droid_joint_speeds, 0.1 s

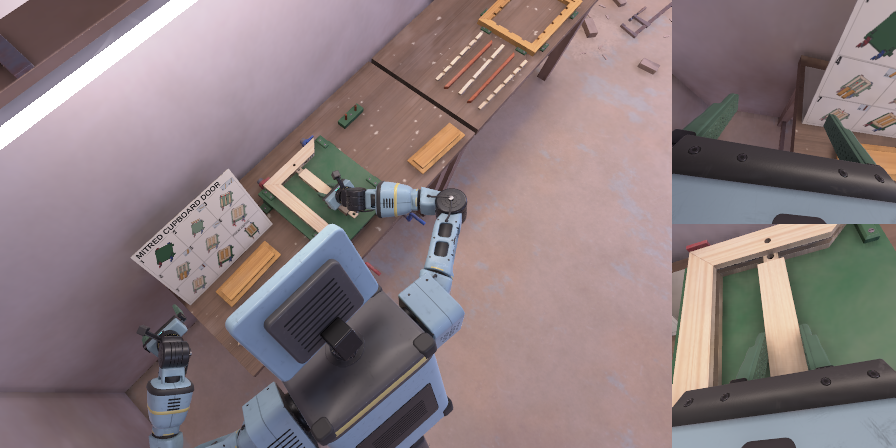R joints 103 61 -94 105 -138 42 55, 625 -311 902, 72 14 -68, 18 -98 0, 40. L joints 56 69 -24 125 -137 76 50, 539 396 1004, 74 10 -67, 14 -99 1, 110. Torso joints 423. Base. Camera 11 53 2360, 31 -20 -93, -61 -79 -3

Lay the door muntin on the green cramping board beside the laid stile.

[0.01, -0.14, 0.02, -0.22, 0.11, -0.04, -0.11, 0.75, 0.00, 0.00, 0.00, 0.00, 0.00, 0.00, 0.00, 0.00, 0.000, 0.000, 0.000, 0.00]
